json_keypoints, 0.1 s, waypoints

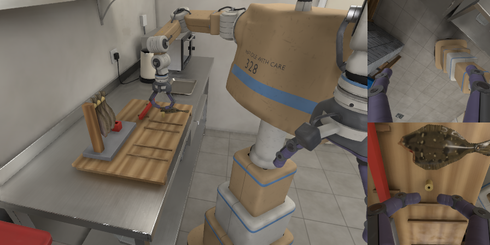R 262 -449 991, 3 4 -100, -77 64 0, 25, tips 0 -21 130, 0 21 130. L 322 346 1268, 0 0 -100, 0 -100 0, 126, tips 0 75 146, 0 -74 147. Base. Camera 601 454 1531, -38 -75 -54, -89 45 1
{"right": {"points": [258.3, -453.6, 1110.6, 279.0, -463.5, 990.7, 244.7, -434.9, 990.8], "thumb": [0.0, -20.7, 130.2], "index": [0.0, 20.5, 130.2]}, "left": {"points": [322.1, 345.7, 1387.8, 321.8, 272.8, 1267.7, 321.8, 418.9, 1267.8], "thumb": [0.0, 74.5, 146.0], "index": [0.0, -74.0, 146.6]}, "base": [0.0, 0.0, 0.000]}

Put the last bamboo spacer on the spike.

{"right": {"points": [259.1, -450.3, 1105.2, 277.4, -463.8, 985.3, 243.0, -435.2, 985.1], "thumb": [0.0, -22.4, 130.1], "index": [0.0, 21.4, 130.2]}, "left": {"points": [321.3, 345.2, 1388.2, 321.2, 272.1, 1268.2, 321.2, 418.2, 1268.1]}, "base": [0.1, 0.1, 0.001]}
